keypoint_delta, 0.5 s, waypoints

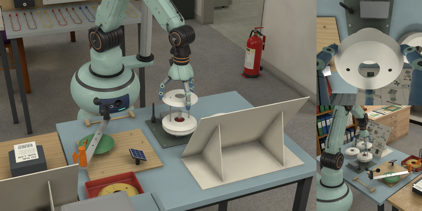R 84 799 1476, 0 100 -1, 99 0 -16, 131, tips 0 -74 147, 63 37 147, -63 36 147. Base. Camera 979, 0 49 87, 100 0 0

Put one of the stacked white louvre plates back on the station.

R500559500515500498486500502t500504502i494497501m506497501 B500500500
